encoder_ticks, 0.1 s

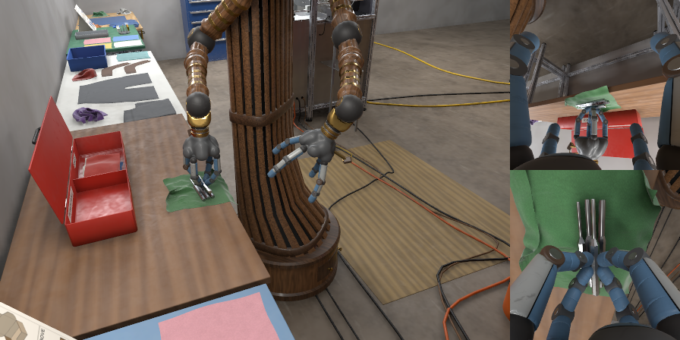R joints 6 -53 53 113 37 -77 -62, -61 -594 889, -3 -5 -100, 99 15 -3, 13, tips 0 -17 176, 16 1 177, 2 16 176, -16 -1 177. L joints -54 48 -36 34 62 -77 -139, 245 -495 943, -53 -20 -82, 79 -47 -40, 195, tips 0 109 179, 110 0 179, 0 -110 179, -110 0 179. Torso joints 601. Base. Camera 654 -1505 1599, -42 75 -51, 88 47 -3
2117,1447,2650,3336,2474,1174,1339,13,0,-17,176,16,1,177,2,16,176,-16,-1,177,1431,2595,1635,2434,2757,1173,464,195,0,109,179,110,0,179,0,-110,179,-110,0,179,601,0,0,2048

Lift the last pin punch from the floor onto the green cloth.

2117,1450,2646,3329,2471,1180,1338,0,2,-14,175,5,-8,170,-9,6,170,-5,9,170,1431,2595,1635,2433,2757,1173,464,195,0,109,179,110,0,179,0,-110,179,-110,0,179,601,0,0,2048
